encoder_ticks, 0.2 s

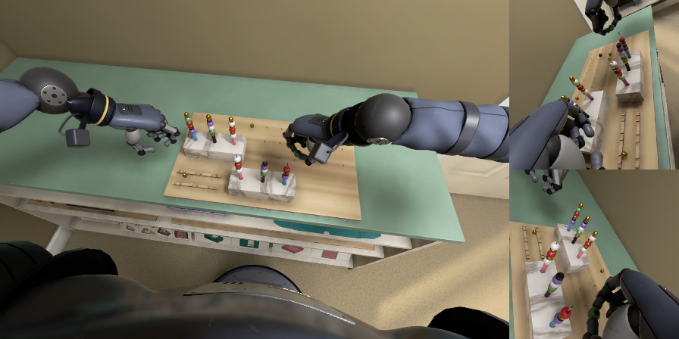R joints 84 46 -96 128 58 -54 47, 426 -49 164, -5 5 -100, 70 71 0, 4, tips 18 33 106, 18 59 108, 6 45 63, -10 42 56, -22 41 51. L joints 110 86 -122 124 102 -45 -24, 399 279 161, -5 -4 -100, -58 81 0, 11, tips 18 -29 106, 18 -65 108, 6 -43 74, -10 -41 66, -22 -39 60. Torso joints 713. Base. Head 8 60. Camera 116 10 608, 50 7 -86, 14 -99 0
3009,2566,959,3501,2704,1430,2584,4,18,33,106,18,59,108,6,45,63,-10,42,56,-22,41,51,3295,3029,658,3461,3209,1537,1776,11,18,-29,106,18,-65,108,6,-43,74,-10,-41,66,-22,-39,60,713,0,0,2048,2141,2729

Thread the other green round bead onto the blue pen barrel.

3018,2543,972,3525,2703,1397,2624,0,19,37,104,19,52,105,6,45,63,-11,42,56,-21,41,52,3294,3028,658,3462,3209,1537,1778,11,18,-29,107,17,-65,108,6,-43,74,-10,-41,65,-21,-39,59,713,0,0,2048,2141,2728
